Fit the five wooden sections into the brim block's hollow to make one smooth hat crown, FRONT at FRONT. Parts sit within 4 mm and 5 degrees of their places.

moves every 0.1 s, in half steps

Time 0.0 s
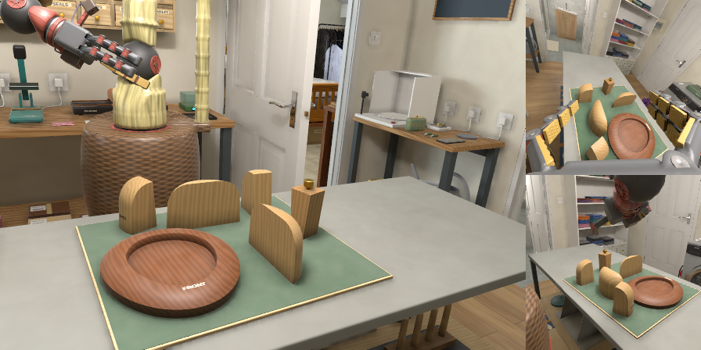C519 R438529483591541495511464407132e399426556

R499498503
B499503500
B497512500
R502496504 B494525500
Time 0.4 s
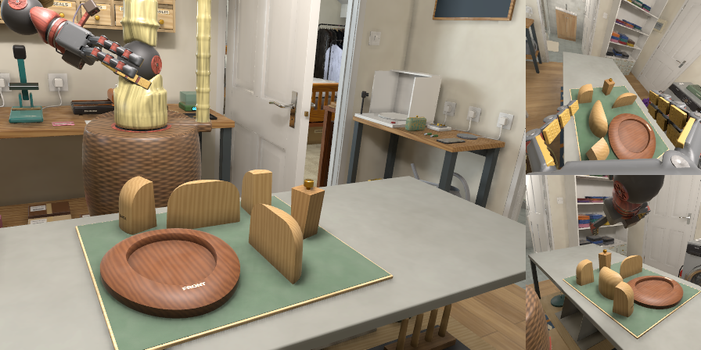C519 R439529483591541495511464407132e401426557

B491537500
B489546499
B488551499
B488552499
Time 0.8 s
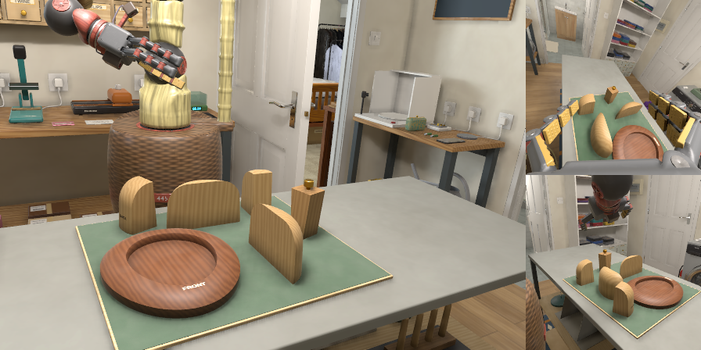C519 R459528491591541495511464407132e417426564

B488549500
B489543500
B491535500
B495523500
